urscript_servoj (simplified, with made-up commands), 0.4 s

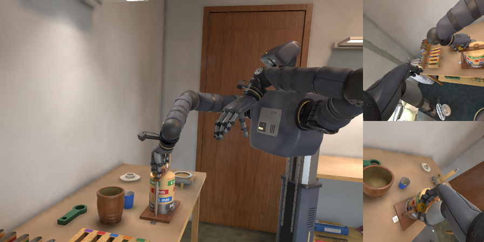R joints 95 2 -114 62 88 -104 150, 576 -87 191, 0 0 -100, -5 -100 0, 21, tips 16 28 124, 24 64 126, 5 63 125, -10 43 56, -22 42 51. L joints 115 50 -88 136 81 -91 85, 400 144 382, 0 0 -100, -100 0 0, 96, tips 15 12 123, 21 -106 124, 4 -106 125, -13 -107 122, -28 -104 102. Torso joints 747. Base. Camera 914 846 528, -42 -90 -12, -91 42 4
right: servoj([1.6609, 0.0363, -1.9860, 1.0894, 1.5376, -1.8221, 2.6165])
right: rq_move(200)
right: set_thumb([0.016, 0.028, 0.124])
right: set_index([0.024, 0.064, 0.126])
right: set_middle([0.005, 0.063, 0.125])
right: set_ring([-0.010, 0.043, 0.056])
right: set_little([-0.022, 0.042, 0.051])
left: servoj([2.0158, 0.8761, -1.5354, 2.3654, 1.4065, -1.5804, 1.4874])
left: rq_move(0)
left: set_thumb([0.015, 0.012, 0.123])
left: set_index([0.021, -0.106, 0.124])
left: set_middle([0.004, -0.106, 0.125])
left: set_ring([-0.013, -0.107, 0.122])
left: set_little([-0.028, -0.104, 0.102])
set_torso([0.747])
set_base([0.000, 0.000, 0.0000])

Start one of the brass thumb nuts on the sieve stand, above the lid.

right: servoj([1.6902, 0.0573, -2.0141, 1.1661, 1.5188, -1.7699, 2.5624])
right: rq_move(232)
right: set_thumb([0.016, 0.026, 0.124])
right: set_index([0.024, 0.065, 0.126])
right: set_middle([0.005, 0.064, 0.125])
right: set_little([-0.021, 0.041, 0.051])
left: servoj([2.0144, 0.8780, -1.5362, 2.3672, 1.4045, -1.5793, 1.4877])
set_base([0.000, 0.000, -0.0005])
